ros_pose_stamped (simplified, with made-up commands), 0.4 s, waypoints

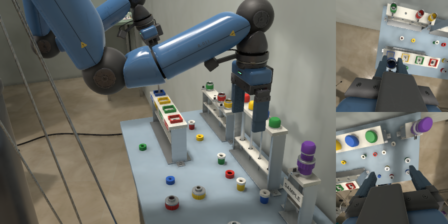R 519 -276 247, 0 0 -100, 0 -100 0, 94. L 415 203 265, 30 0 -96, 0 -100 0, 29. Base. Camera 192 -887 584, 20 88 -43, 97 -24 -4
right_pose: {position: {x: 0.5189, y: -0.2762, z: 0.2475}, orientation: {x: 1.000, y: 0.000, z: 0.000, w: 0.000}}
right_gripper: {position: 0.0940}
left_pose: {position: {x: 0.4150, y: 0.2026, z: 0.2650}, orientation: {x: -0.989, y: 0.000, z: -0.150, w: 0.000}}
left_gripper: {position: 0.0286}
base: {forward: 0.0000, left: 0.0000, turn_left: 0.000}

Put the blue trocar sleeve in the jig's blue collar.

right_pose: {position: {x: 0.5188, y: -0.2762, z: 0.2476}, orientation: {x: 1.000, y: 0.000, z: 0.000, w: 0.000}}
left_pose: {position: {x: 0.4149, y: 0.2033, z: 0.2122}, orientation: {x: -0.989, y: 0.000, z: -0.150, w: 0.000}}
left_gripper: {position: 0.0000}
base: {forward: 0.0002, left: 0.0001, turn_left: 0.000}
